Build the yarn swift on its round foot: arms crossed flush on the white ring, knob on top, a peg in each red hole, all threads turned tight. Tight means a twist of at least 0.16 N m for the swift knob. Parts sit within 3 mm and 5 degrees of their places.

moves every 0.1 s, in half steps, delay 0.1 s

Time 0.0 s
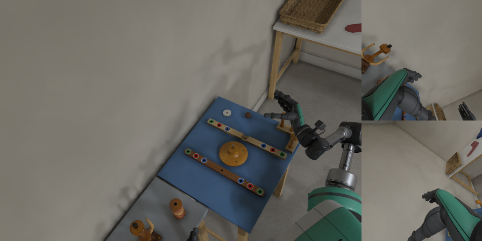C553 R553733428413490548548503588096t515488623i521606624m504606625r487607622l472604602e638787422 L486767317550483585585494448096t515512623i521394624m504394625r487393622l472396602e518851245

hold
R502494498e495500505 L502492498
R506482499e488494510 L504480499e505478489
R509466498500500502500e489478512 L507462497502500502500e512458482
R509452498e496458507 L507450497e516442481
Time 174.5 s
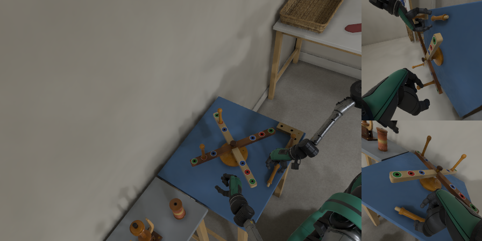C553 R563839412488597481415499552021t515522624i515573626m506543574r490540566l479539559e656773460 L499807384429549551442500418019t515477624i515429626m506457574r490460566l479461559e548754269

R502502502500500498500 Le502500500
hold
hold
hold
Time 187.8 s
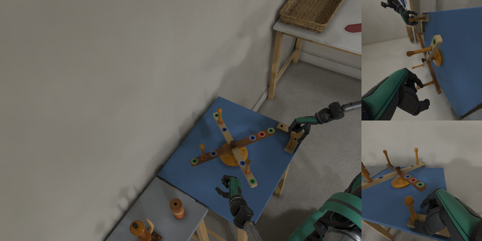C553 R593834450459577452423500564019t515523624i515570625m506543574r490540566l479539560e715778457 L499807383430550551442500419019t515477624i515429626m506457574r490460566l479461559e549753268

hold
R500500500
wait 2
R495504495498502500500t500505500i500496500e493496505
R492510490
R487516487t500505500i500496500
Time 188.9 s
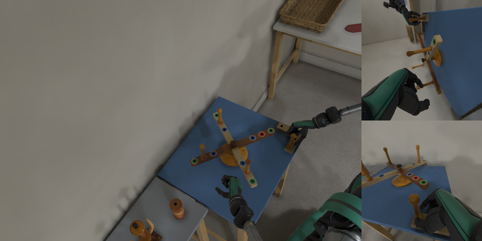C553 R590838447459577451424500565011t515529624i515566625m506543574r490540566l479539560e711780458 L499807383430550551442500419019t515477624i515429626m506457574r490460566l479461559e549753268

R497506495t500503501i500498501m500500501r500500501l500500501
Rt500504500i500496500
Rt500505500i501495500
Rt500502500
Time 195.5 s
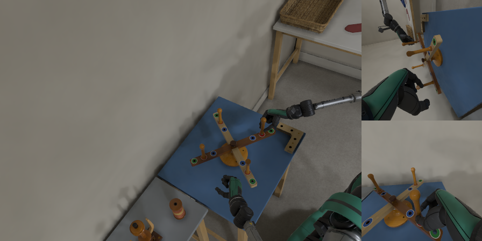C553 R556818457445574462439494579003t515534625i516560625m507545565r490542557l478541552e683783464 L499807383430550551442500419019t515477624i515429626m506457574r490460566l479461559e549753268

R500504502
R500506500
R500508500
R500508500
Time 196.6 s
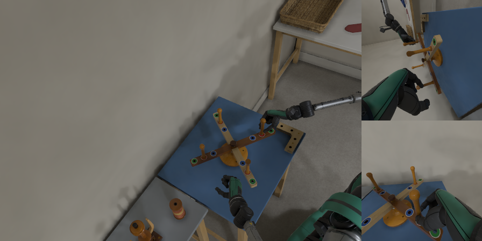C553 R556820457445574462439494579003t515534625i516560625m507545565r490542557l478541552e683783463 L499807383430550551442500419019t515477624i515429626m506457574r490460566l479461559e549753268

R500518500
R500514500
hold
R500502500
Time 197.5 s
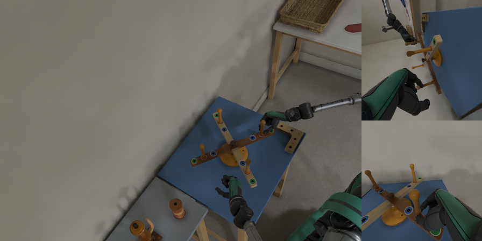C553 R556823457445574462439494579003t515534625i516560625m507545565r490542557l478541552e683785463 L499807383430550551442500419019t515477624i515429626m506457574r490460566l479461559e549753268

R508500471
R508500463
R508500457
R506500452
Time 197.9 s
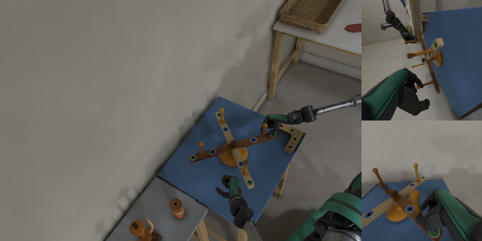C553 R557823452445574462439494579003t515534625i516560625m507545565r490542557l478541552e684787463 L499807383430550551442500419019t515477624i515429626m506457574r490460566l479461559e549753268

R504500452
R500500453
R496500454e484506499
R494500454
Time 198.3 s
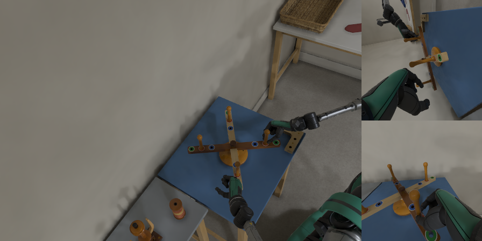C553 R558823442445574462439494579003t515534625i516560625m507545565r490542557l478541552e683789462 L499807383430550551442500419019t515477624i515429626m506457574r490460566l479461559e549753268

R491500455
R490500455
R486500454
R483500455
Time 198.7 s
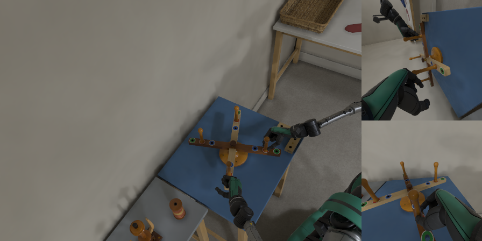C553 R556823433445574462439494579003t515534625i516560625m507545565r490542557l478541552e679791461 L499807383430550551442500419019t515477624i515429626m506457574r490460566l479461559e549753268

R480500459
R482500463
R482500469
R486500479
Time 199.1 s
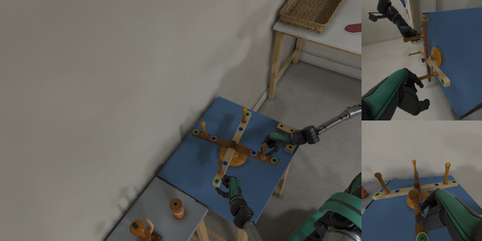C553 R553823424445574462438494579003t515534625i516560625m507545565r490542557l478541552e672794459 L499807383430550551442500419019t515477624i515429626m506457574r490460566l479461559e549753268

R492500488
R497500495
hold
hold
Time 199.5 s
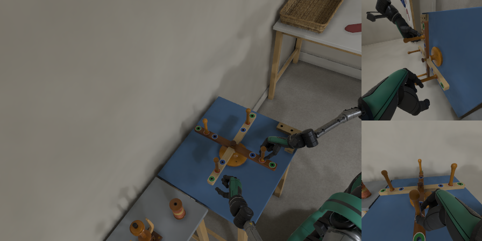C553 R551823421445574462438494579003t515534625i516560625m507545565r490542557l478541552e669795458 L499807383430550551442500419019t515477624i515429626m506457574r490460566l479461559e549753268

hold
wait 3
R500500498t501504499i501496499
R498500498t501500500i500499500e496492501
Rt500499500i500501500
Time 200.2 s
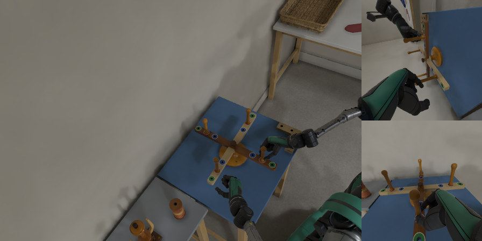C553 R551823421445574462438494579003t516534625i516560626m507545565r490542557l478541552e669795458 L499807383430550551442500419019t515477624i515429626m506457574r490460566l479461559e549753268

Rt500498500i500502500
R502500500t500498500i500502500
Rt500497500i500503500
R502498502t499492500i499508500m500499503r500498502l500499502
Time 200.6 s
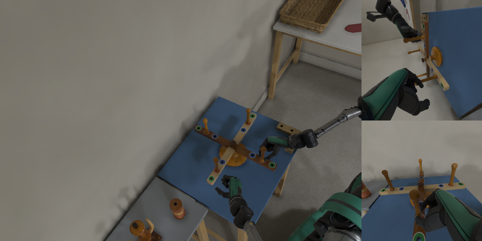C553 R551823421445574462438494579007t516532625i516562626m507545565r490542557l478541552e669794458 L499807383430550551442500419019t515477624i515429626m506457574r490460566l479461559e549753268

R502496502t499492500m500498504r500499504l501498503
R503494503m500500503l501498503
R507490504m500500502r500500502l501498503
R511486506m500500502r500500502l501499503
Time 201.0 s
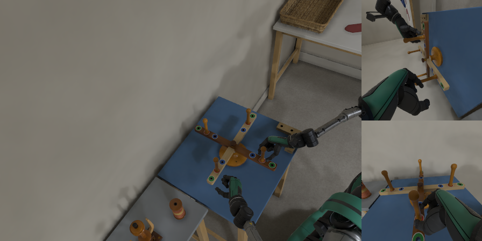C553 R551823422445574462438495579018t515524625i515570626m507543568r490541561l479539555e670794459 L499807383430550551442500419019t515477624i515429626m506457574r490460566l479461559e549753268

R516476510m500500502r500500502l500500502
R527458516m500500502r500500502l500500502
R538438525t500499500i500501500m500500502r500500502
R545422528t500494500i500507500m500500502r500500502
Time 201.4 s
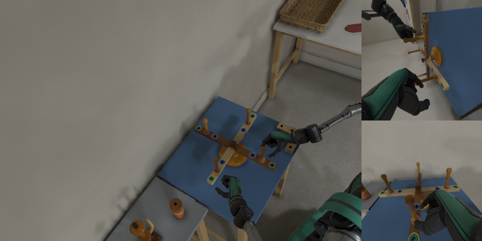C553 R555816424445574462439494579019t514523625i515570626m507543570r490541563l479538558e673792460 L499807383430550551442500419019t515477624i515429626m506457574r490460566l479461559e549753268

R545416528t500488500i500512500m499500502r500500502l500501501e543446520
R543418526t500487500i500512500m499500502
R538424523m500500502
R529442517500498498500
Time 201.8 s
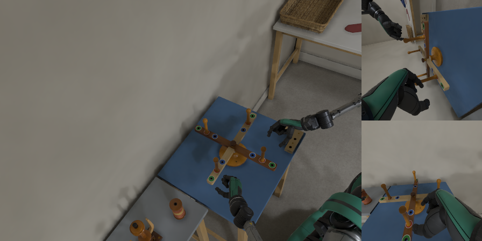C553 R564800430444574462439494579036t514512625i515582626m506543573r490541565l478539559e682782464 L499807383430550551442500419019t515477624i515429626m506457574r490460566l479461559e549753268

R518464512t501499500
R509484506r500499501
hold
R500498500
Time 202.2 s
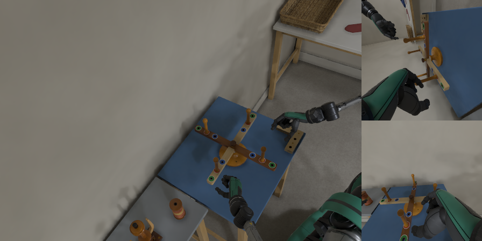C553 R567793432445575462438495579039t515509625i515584626m507543574r490540566l478539559e686778465 L499807383430550551442500419019t515477624i515429626m506457574r490460566l479461559e549753268

hold
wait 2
R496506499t500504500i500496500
R491514496t500510500i500490500
R484528490500502498500t500510500i500490500
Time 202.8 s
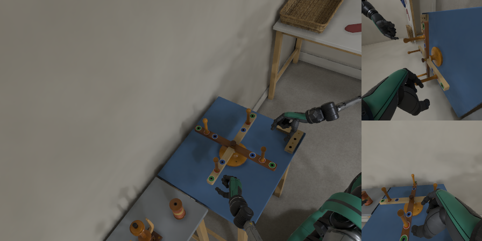C553 R567794432445575462438495579036t515511625i515582626m507543574r490540566l478539559e686778465 L499807383430550551442500419019t515477624i515429626m506457574r490460566l479461559e549753268

R474542486499502496500t500510500i500494500
R467556482497502495500t500503500i500494500
R464562480497504495500t500503500e457524492
R466560478499504496500t500502499i501494499r500500499
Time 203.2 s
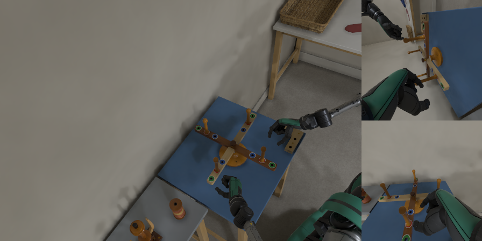C553 R561803429447576462439497579022t515521625i515572626m507543574r490540566l478539559e680782464 L499807383430550551442500419019t515477624i515429626m506457574r490460566l479461559e549753268

R471550481499502496500i500499499
R475542484
R478532487
R484524488500502498500
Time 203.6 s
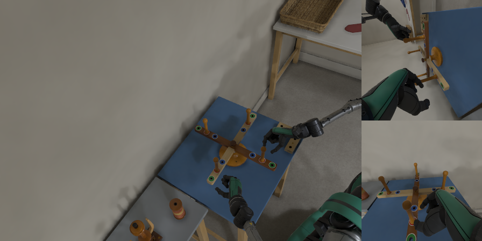C553 R556813426448577462440499580018t515523624i515570625m507543574r490540566l478539559e673787462 L499807383430550551442500419019t515477624i515429626m506457574r490460566l479461559e549753268

R489518494
R495510495
hold
R500498500
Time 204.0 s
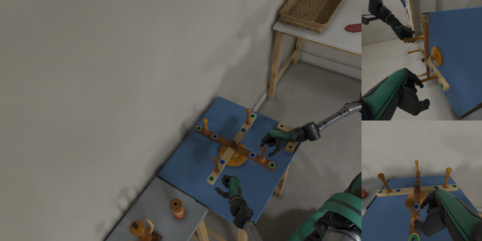C553 R554817424449577462441500580019t515523624i515570625m507543574r490540566l478539559e670789461 L499807383430550551442500419019t515477624i515429626m506457574r490460566l479461559e549753268

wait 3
R497504497t500501500i500499500
R493512492t500503500i500497500
R488520489
R485524486t500503500i500497500
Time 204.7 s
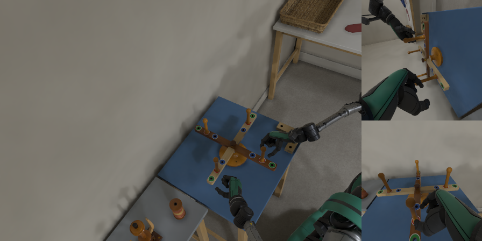C553 R553818424449577462441500581017t515524624i515569625m507543574r490540566l478539559e669790460 L499807383430550551442500419019t515477624i515429626m506457574r490460566l479461559e549753268

R486522489t500503500i500497500
R490516492i500497500
R495508495t500503500i500496500
R497504497t499503500
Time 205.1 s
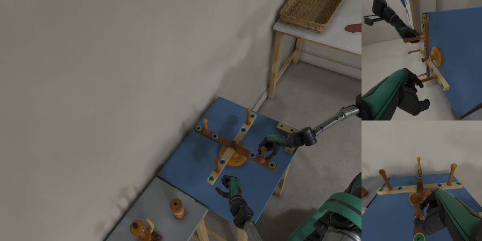C553 R550822421449577462441500580012t516527624i515566625m507543574r490540566l478539559e666792459 L499807383430550551442500419019t515477624i515429626m506457574r490460566l479461559e549753268

Rt499503500i500496500
Rt499503500i500496500
R500500500t500503500i500496500
Rt500503500i500496500
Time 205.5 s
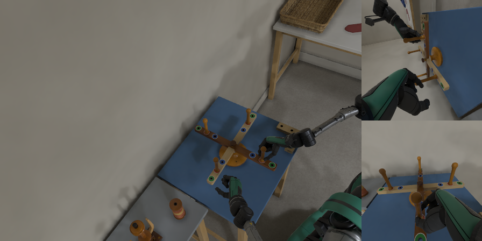C553 R550823421449577462441500580007t515531624i515562625m507543574r490540566l478539559e665793458 L499807383430550551442500419019t515477624i515429626m506457574r490460566l479461559e549753268

Rt500499500i500498500
Rt501503499i501497499
Rt501507498i501494498m500500497r500500497l501500497
hold
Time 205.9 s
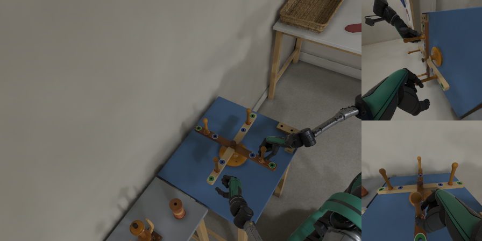C553 R550823421449577462441500580005t515531624i516559625m507543574r490540566l478539559e665793458 L499807383430550551442500419019t515477624i515429626m506457574r490460566l479461559e549753268

Rm500500497r500500497
Ri501494498m500500497r500500497l501500498
R498498498m500500497l500501498
Rm500500497r500500497l500500498
